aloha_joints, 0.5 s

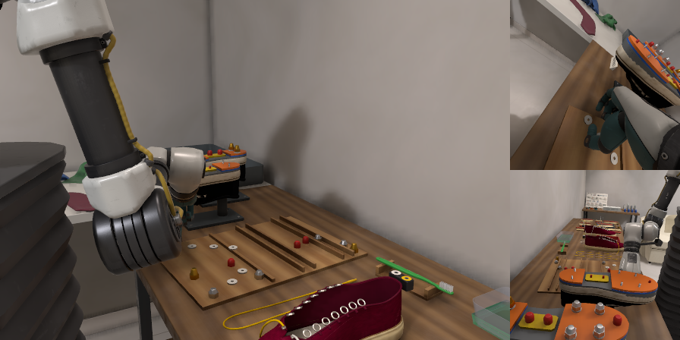R joints -6 15 107 23 -63 -13, 411 -270 29, 0 0 -100, 96 28 0, 17, tips 17 25 106, 17 70 107, 6 43 74, -10 40 66, -21 39 60. Torso joints 419. Base. Camera -530 -368 418, 97 -10 -24, -10 -99 -1
[-0.106, 0.259, 1.862, 0.402, -1.106, -0.232, 0.17, 0.017, 0.025, 0.106, 0.017, 0.070, 0.107, 0.006, 0.043, 0.074, -0.010, 0.040, 0.066, -0.021, 0.039, 0.060, 0.419, 0.000, 0.000, 0.000]

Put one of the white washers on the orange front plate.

[-0.101, 0.245, 1.818, 0.399, -1.074, -0.254, 0.17, 0.017, 0.025, 0.106, 0.017, 0.069, 0.108, 0.006, 0.044, 0.074, -0.010, 0.040, 0.066, -0.021, 0.039, 0.059, 0.419, 0.000, 0.000, 0.000]
